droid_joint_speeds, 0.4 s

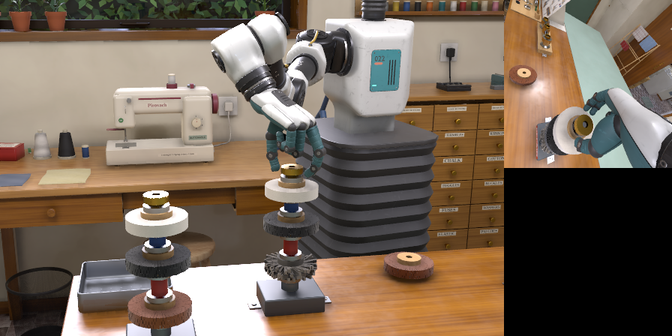R joints 71 36 53 50 -106 -52, 582 -471 263, 0 0 -100, 74 68 0, 51, tips 15 13 124, 24 80 125, 6 80 125, -10 40 63, -22 40 57. Torso joints 358. Base. Camera 1610 -899 551, -92 31 -25, 32 95 0

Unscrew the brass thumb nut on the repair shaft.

[-0.56, 0.07, 0.94, -0.28, 0.28, 1.41, 0.06, 0.000, -0.030, 0.000, 0.000, 0.030, 0.001, -0.002, 0.028, 0.001, 0.000, -0.001, 0.005, -0.001, 0.000, 0.003, 0.000, 0.000, 0.000, 0.000]
